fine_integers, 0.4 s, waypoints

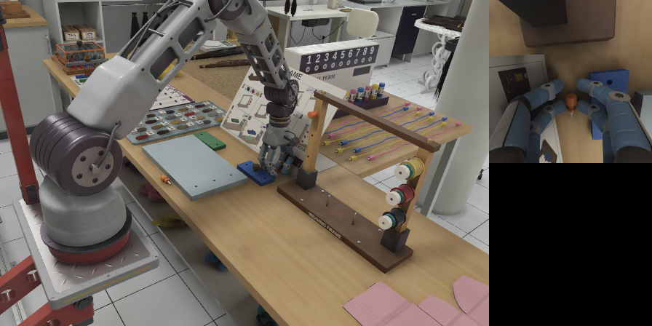R 854 79 17, 0 -9 -100, -100 5 0, 18, tips 18 -17 147, 18 17 147, -18 17 147, -18 -15 146. Base. Camera 119 -678 648, 54 67 -51, 81 -59 8
85424,7887,1743,21152,-22337,994,1770,1850,-1689,14671,1842,1682,14678,-1842,1661,14674,-1842,-1491,14617,0,0,0

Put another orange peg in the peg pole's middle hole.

85440,7863,1689,21134,-22329,985,1280,1850,-1339,14672,1842,1332,14678,-1842,1306,14673,-1842,-1331,14672,0,6,4
